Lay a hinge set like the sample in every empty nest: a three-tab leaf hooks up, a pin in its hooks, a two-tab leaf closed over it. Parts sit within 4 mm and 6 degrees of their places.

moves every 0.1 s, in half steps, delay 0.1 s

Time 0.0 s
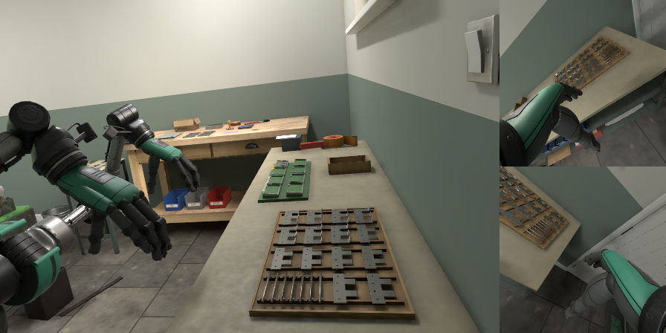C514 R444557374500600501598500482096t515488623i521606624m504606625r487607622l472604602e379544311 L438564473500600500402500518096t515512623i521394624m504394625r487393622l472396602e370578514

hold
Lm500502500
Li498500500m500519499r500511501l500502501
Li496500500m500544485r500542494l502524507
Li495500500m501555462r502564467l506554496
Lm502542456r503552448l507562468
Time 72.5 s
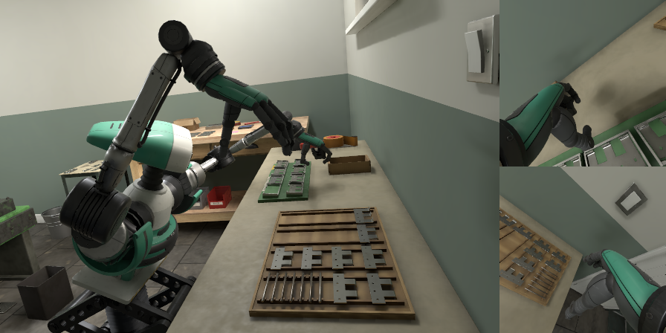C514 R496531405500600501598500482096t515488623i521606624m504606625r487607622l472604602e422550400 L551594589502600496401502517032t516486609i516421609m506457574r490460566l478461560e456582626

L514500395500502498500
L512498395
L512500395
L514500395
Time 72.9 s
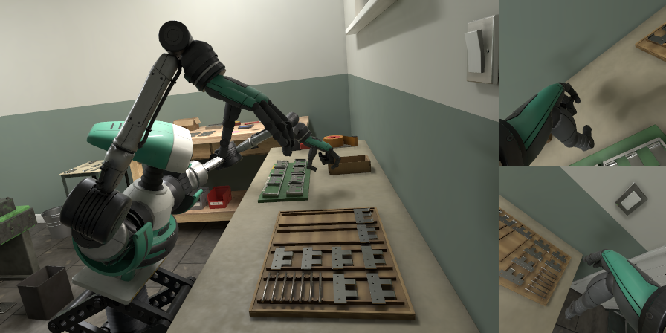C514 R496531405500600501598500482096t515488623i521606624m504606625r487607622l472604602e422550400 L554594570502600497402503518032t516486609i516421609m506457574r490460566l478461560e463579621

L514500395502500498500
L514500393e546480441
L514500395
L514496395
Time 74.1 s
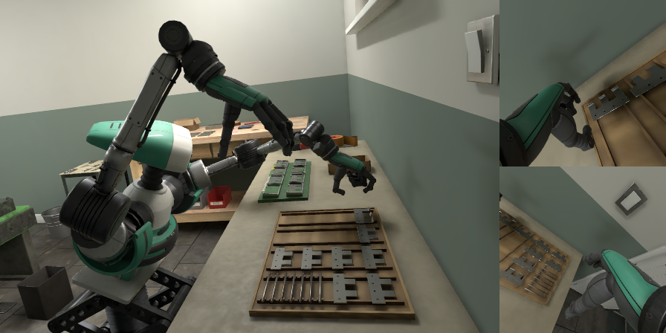C514 R496531405500600501598500482096t515488623i521606624m504606625r487607622l472604602e422550400 L565597501503600499402503518032t516486609i516421609m506457574r490460566l478461560e488572572

L506534454
L504530470
L502522482
L499512492
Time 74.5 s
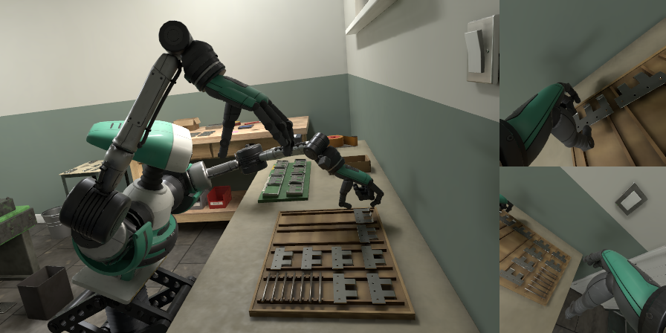C514 R496531405500600501598500482096t515488623i521606624m504606625r487607622l472604602e422550400 L566602494505600499402505518032t516486609i516421609m506457574r490460566l478461560e489574566

hold
hold
L500498500
hold
hold
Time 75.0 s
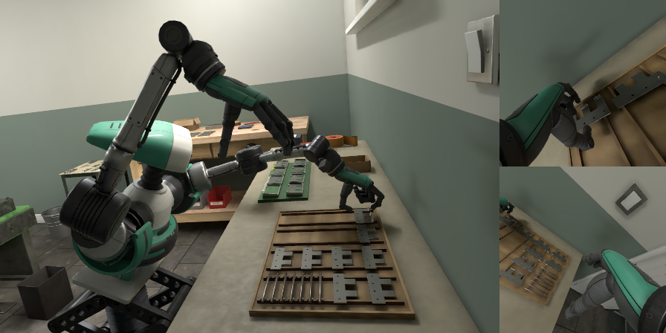C514 R496531405500600501598500482096t515488623i521606624m504606625r487607622l472604602e422550400 L566604493505600499402505518032t516486609i516421609m506457574r490460566l478461560e489575566

L502510500500502500500
L504522501e502504502
L504524501
L502516500
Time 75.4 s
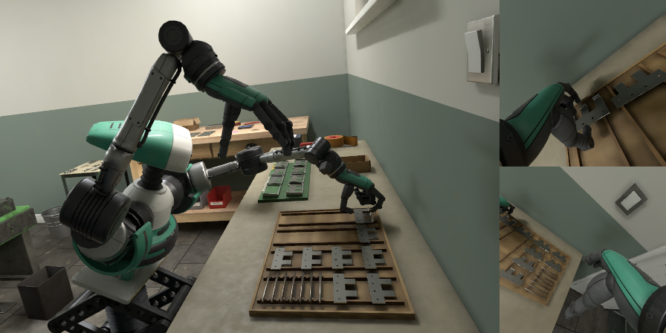C514 R496531405500600501598500482096t515488623i521606624m504606625r487607622l472604602e422550400 L566606493505600499402505519032t516486609i516421609m506457574r490460566l478461560e489576566

L500510500
L498506502
hold
L500500500
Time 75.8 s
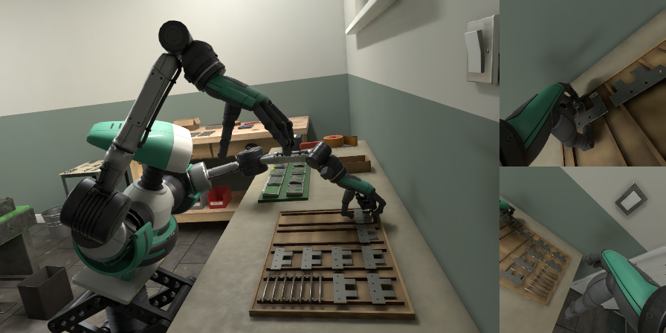C514 R496531405500600501598500482096t515488623i521606624m504606625r487607622l472604602e422550400 L566609493505600499402505518032t516486609i516421609m506457574r490460566l478461560e489577566

hold
hold
Lt500497498i500502498
Lt501495497i501504498
Li501504499
